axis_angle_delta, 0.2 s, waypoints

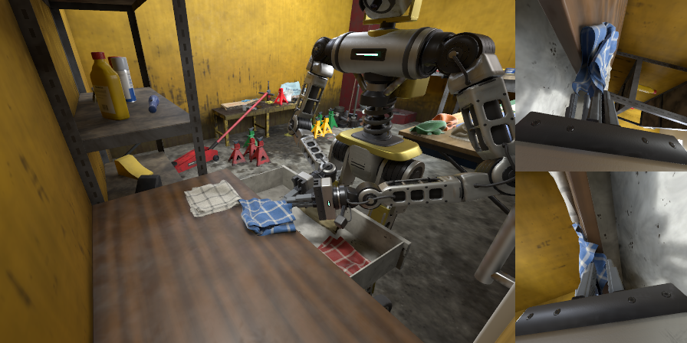R 417 12 814, 97 7 -25, -25 -2 -97, 19. L 424 59 859, 69 -69 -24, 16 -17 97, 2. Base. Camera 809 517 1269, -45 -76 -46, -85 52 -2

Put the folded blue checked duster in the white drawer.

right position: 0.1 0.0 0.5; rotation: 0.00 -1.00 -0.02 0.5; gripper: 1.6
left gripper: 0.1
base: 0.0 0.0 0.0
